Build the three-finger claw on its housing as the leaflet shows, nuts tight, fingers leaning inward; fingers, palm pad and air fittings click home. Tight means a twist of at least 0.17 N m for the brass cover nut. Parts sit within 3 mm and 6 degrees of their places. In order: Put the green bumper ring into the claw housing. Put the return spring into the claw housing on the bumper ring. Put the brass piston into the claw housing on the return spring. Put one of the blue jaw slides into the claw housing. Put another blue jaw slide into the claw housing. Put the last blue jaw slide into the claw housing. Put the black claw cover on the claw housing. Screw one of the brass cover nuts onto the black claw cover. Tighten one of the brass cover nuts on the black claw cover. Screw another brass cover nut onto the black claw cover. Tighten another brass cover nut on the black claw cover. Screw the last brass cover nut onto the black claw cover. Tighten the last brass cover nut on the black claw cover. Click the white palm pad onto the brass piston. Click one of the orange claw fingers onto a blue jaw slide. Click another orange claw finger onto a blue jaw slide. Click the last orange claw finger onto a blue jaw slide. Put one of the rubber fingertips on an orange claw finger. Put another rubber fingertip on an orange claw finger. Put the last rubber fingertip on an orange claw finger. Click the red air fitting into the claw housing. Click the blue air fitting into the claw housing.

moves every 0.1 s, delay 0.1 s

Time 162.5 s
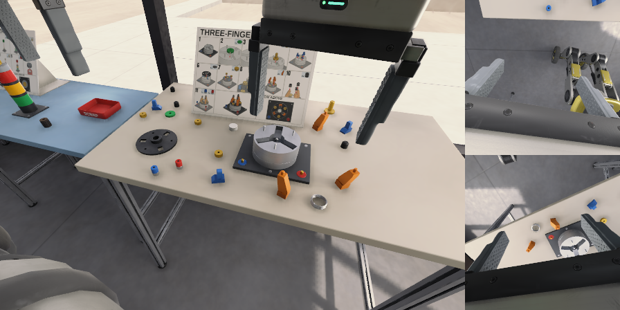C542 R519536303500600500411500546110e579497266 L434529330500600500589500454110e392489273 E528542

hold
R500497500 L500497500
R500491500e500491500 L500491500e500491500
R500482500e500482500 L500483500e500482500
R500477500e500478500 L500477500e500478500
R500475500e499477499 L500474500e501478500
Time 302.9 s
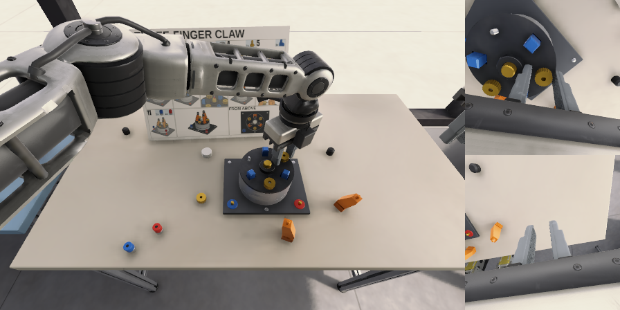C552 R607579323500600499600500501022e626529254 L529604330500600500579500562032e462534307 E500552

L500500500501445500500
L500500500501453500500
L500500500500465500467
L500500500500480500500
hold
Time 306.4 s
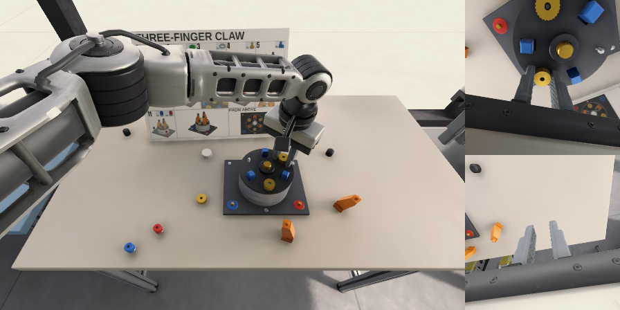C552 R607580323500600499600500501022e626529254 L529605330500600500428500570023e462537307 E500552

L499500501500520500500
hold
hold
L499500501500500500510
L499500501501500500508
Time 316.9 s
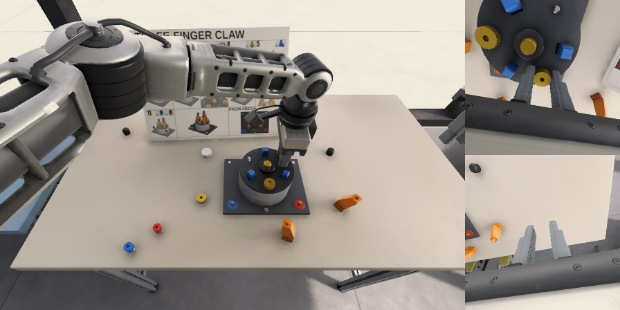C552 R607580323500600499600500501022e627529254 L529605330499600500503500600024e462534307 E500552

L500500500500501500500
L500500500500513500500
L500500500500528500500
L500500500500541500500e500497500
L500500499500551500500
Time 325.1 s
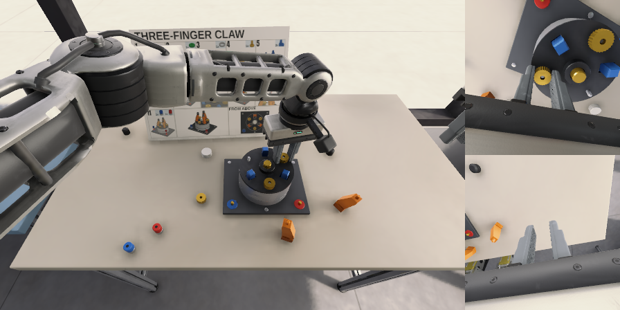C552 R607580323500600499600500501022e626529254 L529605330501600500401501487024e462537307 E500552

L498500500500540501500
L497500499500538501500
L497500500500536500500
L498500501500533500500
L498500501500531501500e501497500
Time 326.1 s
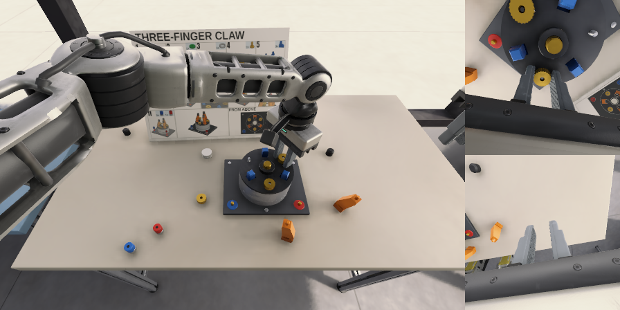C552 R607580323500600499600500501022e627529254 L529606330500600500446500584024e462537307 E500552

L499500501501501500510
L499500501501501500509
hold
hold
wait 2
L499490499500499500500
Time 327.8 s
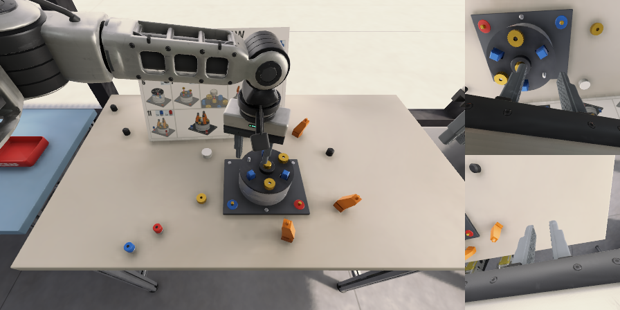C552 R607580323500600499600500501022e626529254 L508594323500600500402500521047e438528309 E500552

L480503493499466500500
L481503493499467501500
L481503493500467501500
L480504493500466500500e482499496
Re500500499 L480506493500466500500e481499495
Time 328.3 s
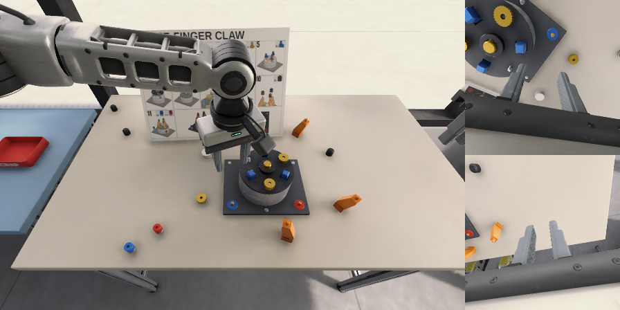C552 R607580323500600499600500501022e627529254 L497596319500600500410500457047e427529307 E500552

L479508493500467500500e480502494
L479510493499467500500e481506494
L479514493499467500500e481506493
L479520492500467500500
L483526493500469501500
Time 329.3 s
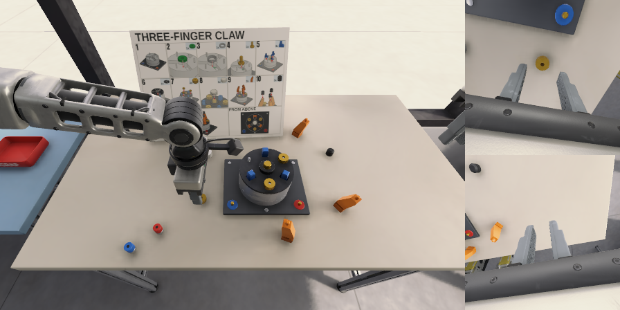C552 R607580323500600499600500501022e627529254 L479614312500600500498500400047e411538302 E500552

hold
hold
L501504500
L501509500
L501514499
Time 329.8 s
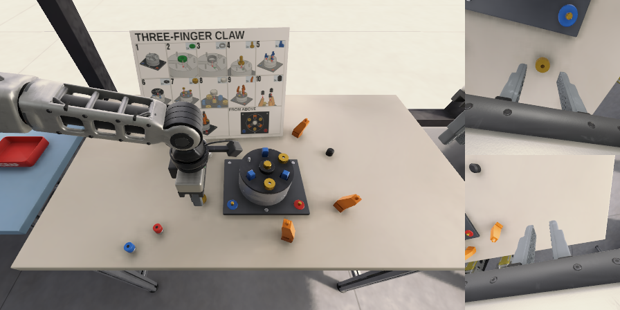C552 R607580323500600499600500501022e627529254 L479616312500600500500500400047e411539301 E500552

L500516499
L500513500
L500509501
L500505500
L500503500
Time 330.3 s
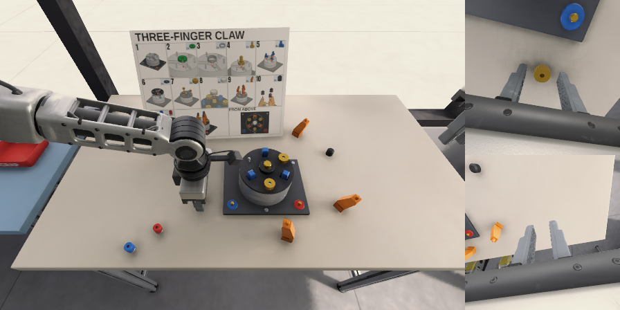C552 R607580323500600499600500501022e627529254 L479623312500600500500500400047e412543301 E500552

L500502500
hold
hold
L500500500500500500460
L500500500500500500460
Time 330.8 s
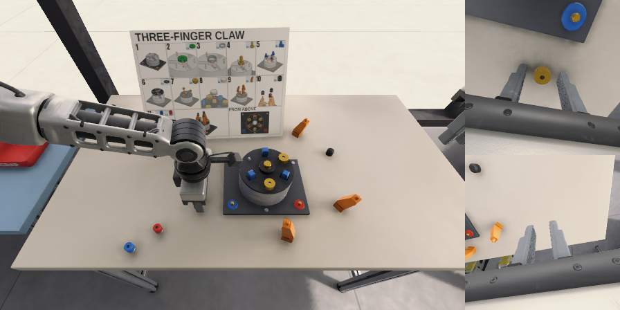C552 R607580323500600499600500501022e627529254 L479624312500600500500500400047e412544301 E500552

L500500500500500500470
hold
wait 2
L500489500500499500500e499492501
L501479500500496500500e497487501
L503471501500486500500e497486501
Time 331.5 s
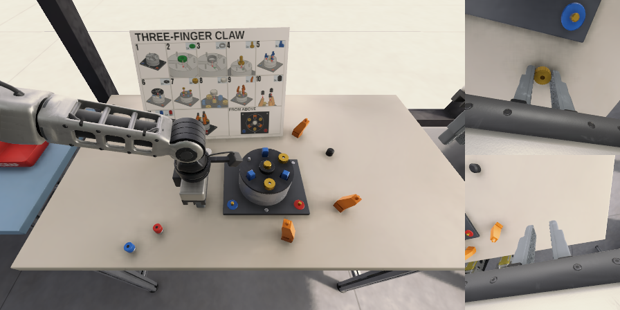C552 R607580323500600499600500501022e627529254 L479622312500600500501500400024e412542301 E500552

L504468503500476500500e498486501
L506470504500470500500e501487502
L509474505500468500500
L511479505500468500500
L511482507500468500500
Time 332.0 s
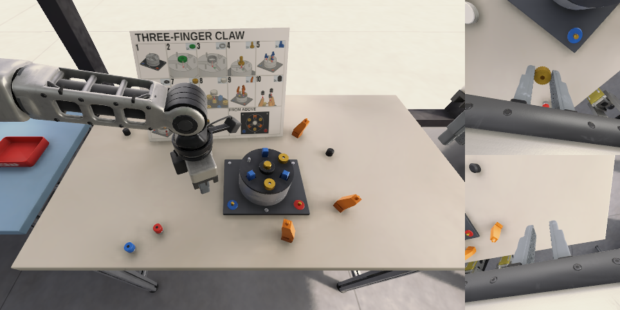C552 R607580323500600499600500501022e627529254 L482607314500600500544500410024e412536303 E500552

L511485507500468500500
L512487507500468500500
L513489508500468500500e513495505
L514491508500467500500e513493505
L515492509500467500500
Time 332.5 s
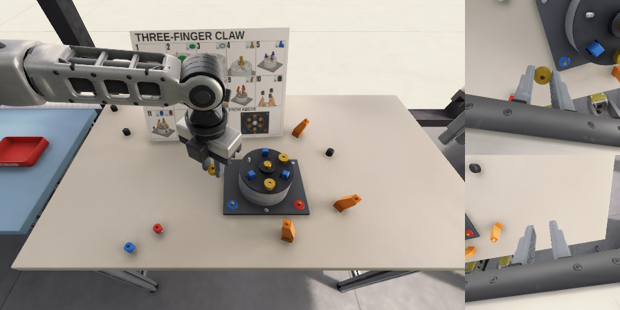C552 R607580323500600499600500501022e627529254 L489598318500600500588500453024e418533305 E500552

L516493509500468500500
L517494510501468500500
L519495511501468500500
L523496514500468499500
L526497515500469499500
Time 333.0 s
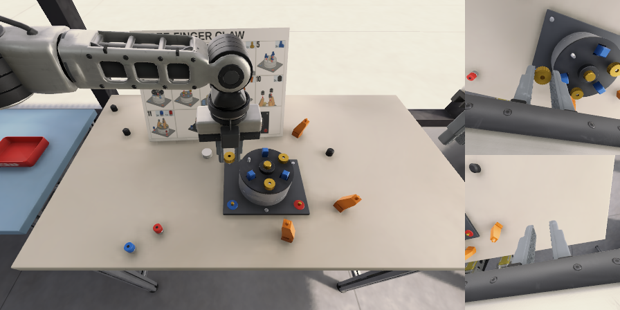C552 R607580323500600499600500501022e627529254 L498595323500600501599500513024e428532308 E500552

L524499514501476500500
L518500510501484500500
L509500505500492500500e511496501
Le502497500
hold
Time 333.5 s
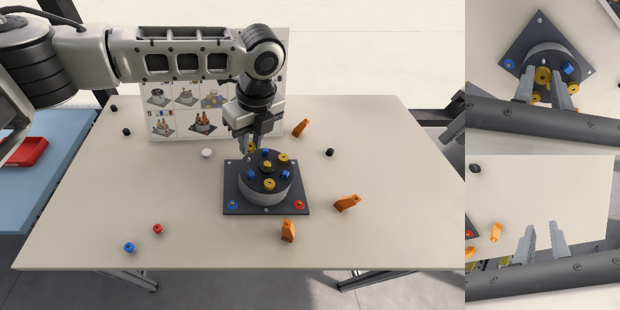C552 R607580323500600499600500501022e627528254 L508594329500600500586500550024e440532309 E500552

hold
L500503501
L500506502
L500507501
L500508501500500499500
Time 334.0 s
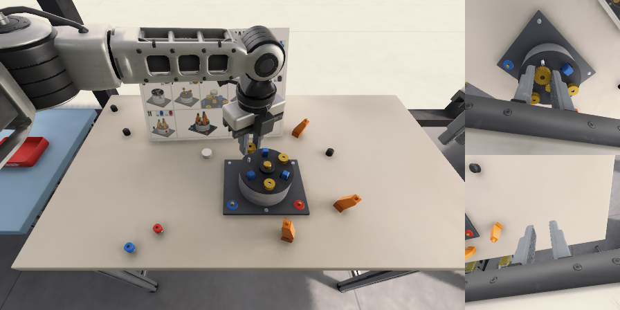C552 R607580323500600499600500501022e627529254 L508595330500600500587500550024e440533309 E500552

L500508500
L500508500
L500508500
L500508500
L500507500
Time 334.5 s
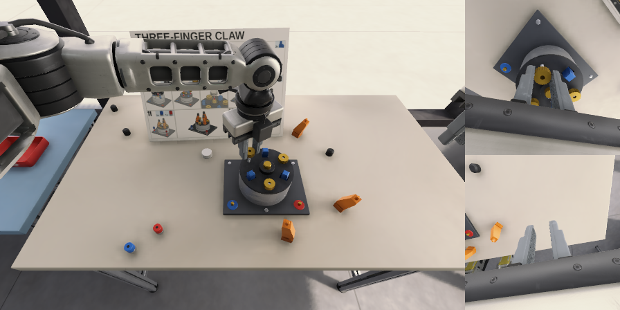C552 R607580323500600499600500501022e627529254 L508600330501600500587499550024e440536309 E500552

L500505500
L500504500
L500504500
L500503500
L500503500
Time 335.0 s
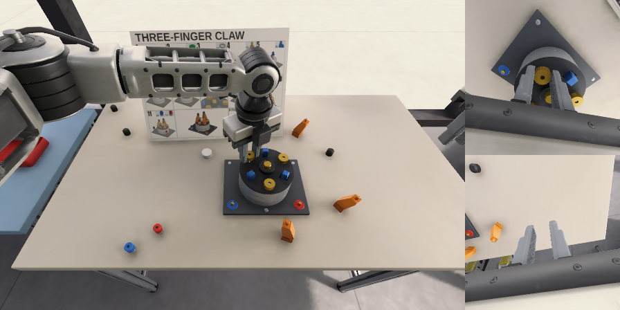C552 R607580323500600499600500501022e627529254 L508603330501600500587499550024e440538309 E500552

L500503500
L500503500
L500502500
hold
hold
L500501500500515500500
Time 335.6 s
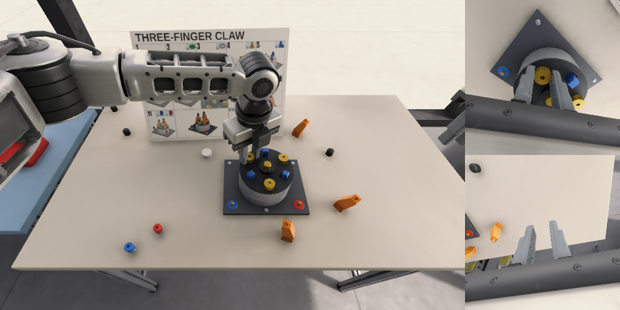C552 R607580323500600499600500501022e627529254 L508604330501600500587499550024e440539309 E500552

L500501501500531500500e503497501
L500501501500543500500
L500501500501551500500
L500501500501555500500
L500501500500555500500e500498500
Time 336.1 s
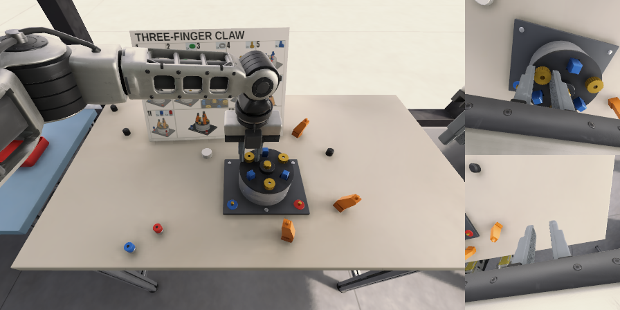C552 R607580323500600499600500501022e627529254 L508604330501600500600499491024e440538309 E500552

L500501501500555501500
L500501501500555500500e501498500
L500501501500555500500
L500501501501556500500
L500501501501556500500e499498500
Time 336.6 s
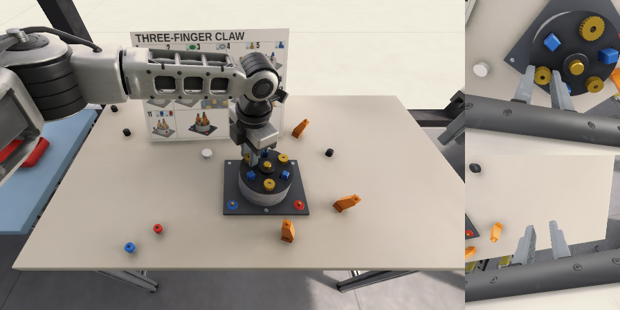C552 R607581323500600499600500501022e627529254 L509605330500600500541500409024e440537309 E500552

L500501501501555500500
L500501501501555500500
L500501501501555500500e502497501
L500501501501555500500
L500501501501555500500
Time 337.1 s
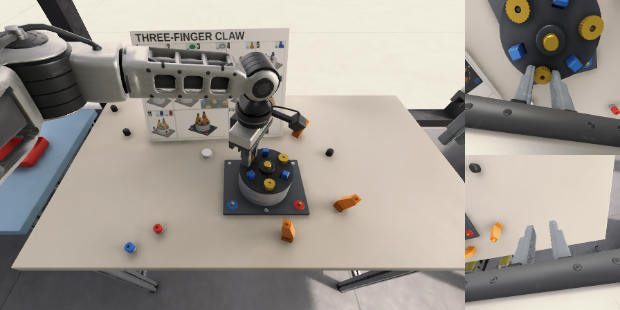C552 R607580323500600499600500501022e627529254 L509604330500600500449500414024e441536309 E500552

L500501501500555500500e501497500
L500501501500556500500
L500501501501556500500
L500501501500555500500
L500501501500555500500e500499500
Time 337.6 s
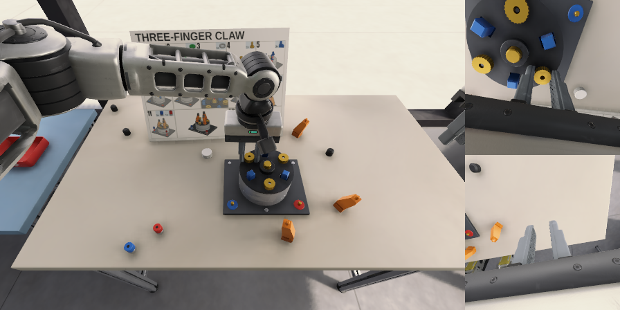C552 R607580323500600499600500501022e627529254 L508604330500600500401500513024e441535309 E500552

L500501501500553499500
L500501501500544499500
L500501501500531500500
L500501501500516500500
hold
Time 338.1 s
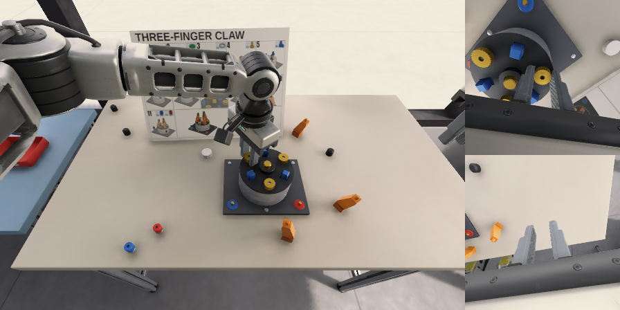C552 R607580323500600499600500501022e627529254 L508604330500600500446500584024e441535309 E500552

L500501501501501500500
hold
hold
L500501501500499500510
L500501501500499500508
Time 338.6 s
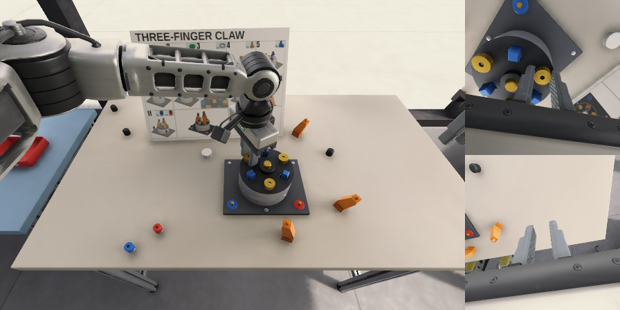C552 R607580323500600499600500501022e627529254 L508604330500600500451500587024e441535309 E500552

hold
hold
L501500500500498500500
L500500500500485500500e500498500
L500500500500469500500
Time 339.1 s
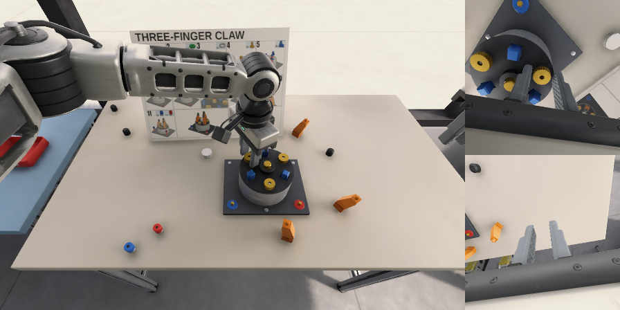C552 R607580323500600499600500501022e627529254 L508605330500600500449500586032e441536309 E500552

L500500500500456500500
L500500500500448500500e499498500
L500500500500444500500
L500500500500443500500
L500500500500444500500
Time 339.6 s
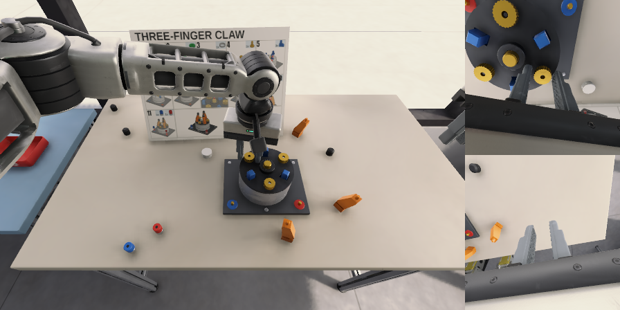C552 R607580323500600499600500501022e626528254 L509604330500600500400500509032e441535309 E500552

L500500500500444500500e500499500
L500500500500443500500
L500500500500443500500
L500500500500443500500e500499500
L500500500500444500500
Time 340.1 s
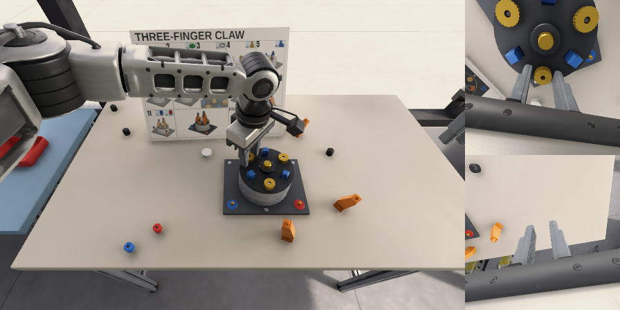C552 R607580323500600499600500501022e626528254 L508605330500600500437500422032e440536309 E500552

L500500500500444500500
L500500500499443500500
L500500500499443500500e501501500
L500500500500444500500
L500500500500444500500
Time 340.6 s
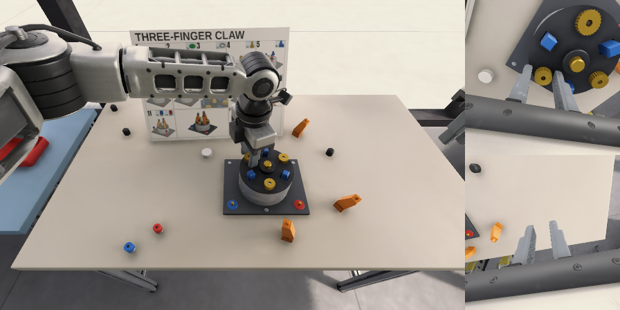C552 R607580323500600499600500501022e627529254 L508605330500600500549500413032e441537309 E500552

L500500499500443500500e500501500
L500500500500443500500
L500500500500444500500
L499500500500443500500e500501500
L500500500500443500500
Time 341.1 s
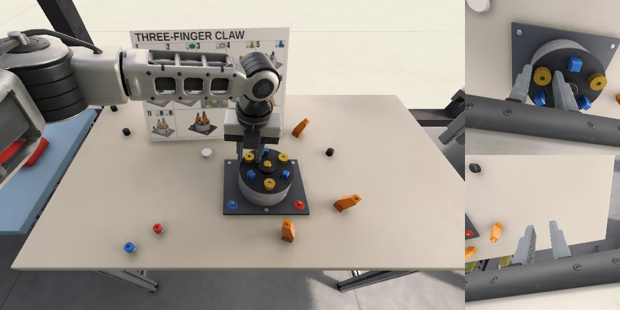C552 R607580323500600499600500501022e627529254 L508605330500600500600500502032e440538309 E500552

L500500500500444500500
L500500500500444500500e500501500
L500500500500443500500
L501500500500445500500
L500500500500456500500e500501500
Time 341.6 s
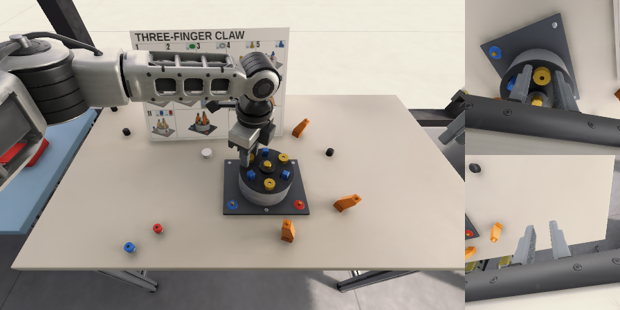C552 R607580323500600499600500501022e627529254 L508605330500600500545500589032e440539309 E500552

L500500500500468499468
L500500500500483499500
L500500500500495500500
hold
L500500501500503500500
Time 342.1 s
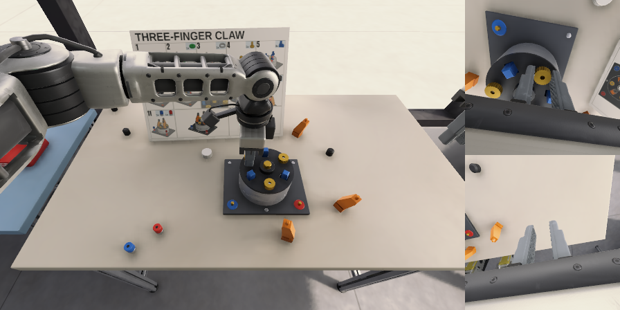C552 R607580323500600499600500501022e627529254 L508604330500600500506500600024e440539309 E500552

L500500501500515500500
L500500501500530500500
L500500501500544500500e499496500
L500500501501553500500
L500500501501557500500
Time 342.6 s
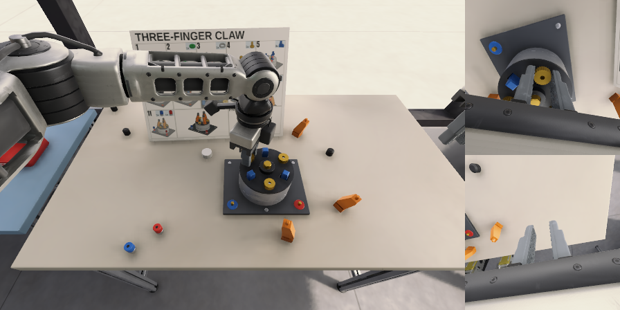C552 R607580323500600499600500501022e627529254 L508604330500600500555500583024e440539309 E500552

L500500501500557500500e499495500
L500500501500556500500
L500500501501557500500
L500500501500557500500
L500500501500557500500e500498500
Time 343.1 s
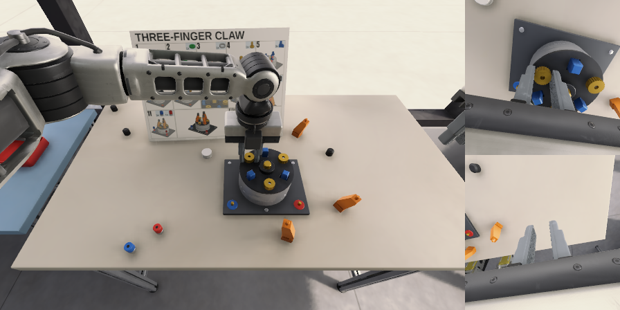C552 R607580323500600499600500501022e627529254 L508605330500600500599500489024e440538309 E500552

L500500501500556499500
L500500501500556500500e499495500
L500500501501557500500
L500500501501557500500
L500500501500557500500
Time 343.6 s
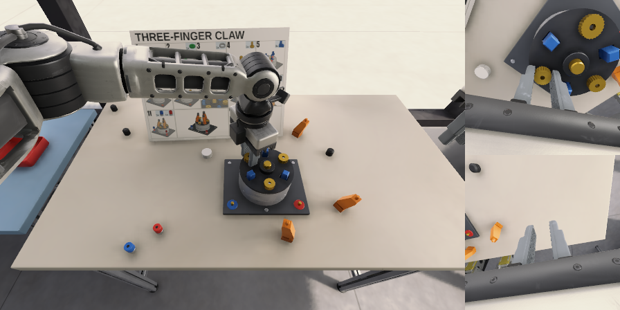C552 R607580323500600499600500501022e627529254 L508605330500600500547500412024e441536309 E500552

L500500501500557500500e500497500
L500500501500556500500
L500500501500556500500
L500500501500557499500e499499500
L500500501500557499500
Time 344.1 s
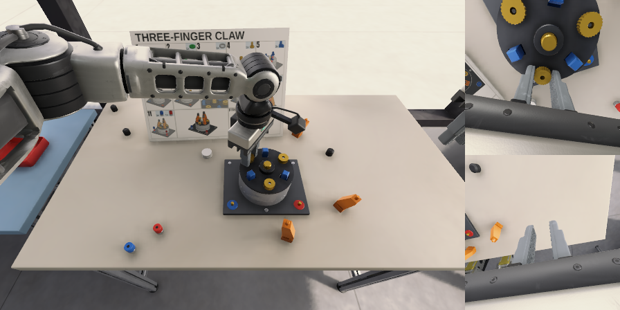C552 R607580323500600499600500501022e627529254 L508605330500600500436500424024e441537309 E500552

L500500501501557500500
L500500501501557500500e499496500
L500500501501556500500
L500500501500556500500
L500500501500557499500e499500500
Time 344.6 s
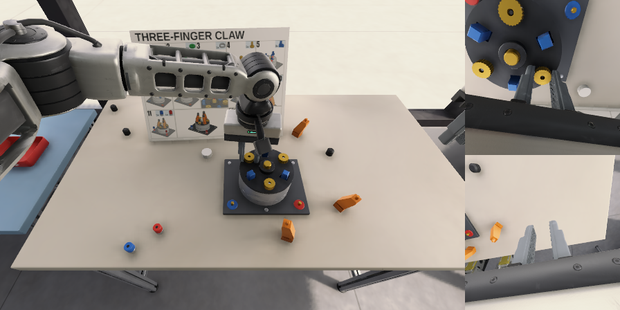C552 R607580323500600499600500501022e627529254 L508605330500600500401500511024e441535309 E500552

L500500501500555499500
L500500501501545500500
L500500501501532500500
L500500501500517500500
hold
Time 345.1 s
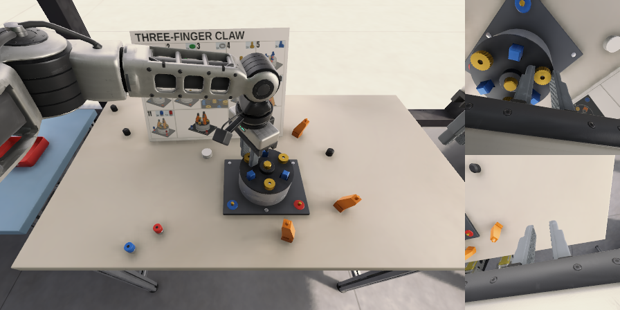C552 R607580323500600499600500501022e627529254 L509605330500600500449500586024e441536309 E500552

hold
L500500501500500500510
L500500501500500500508
hold
hold
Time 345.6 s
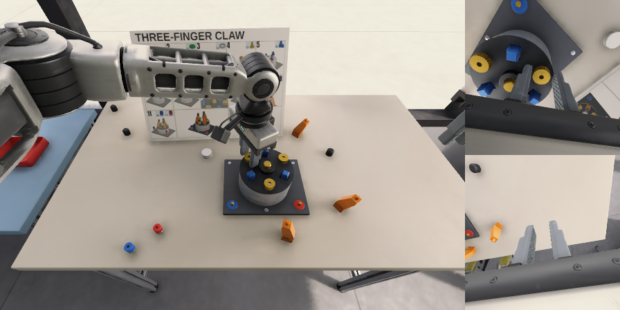C552 R607580323500600499600500501022e627529254 L508605330500600500451500587032e441536309 E500552

L500500499500497500500e499495500
L500500499500484500500
L500500500500470500500
L500501500500457500500
L500501500500447500500
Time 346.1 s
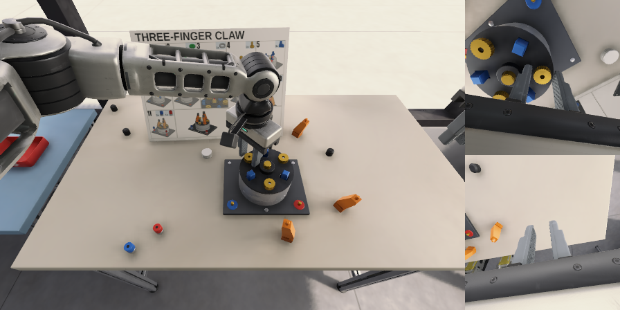C552 R607580323500600499600500501022e627529254 L509605330500600500431500573032e441535309 E500552

L500500500500444500500e500499500
L500499500500444500500
L500500500500443500500
L500501500500443500500e500500500
L500500500500443500500
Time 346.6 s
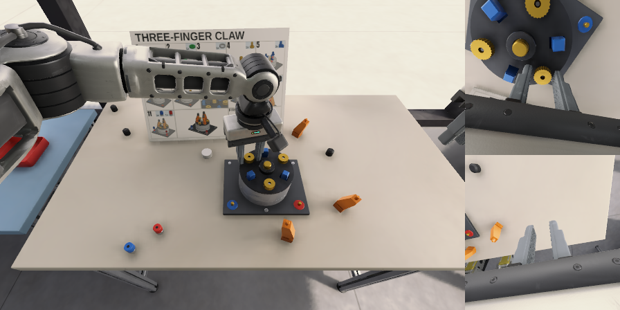C552 R607580323500600499600500501022e627529254 L508605330500600500406500466032e441536309 E500552

L500499500500444500500
L500500500500444500500e500501500
L500500500500443500500
L500500500499443500500
L500500500499444500500e500499500
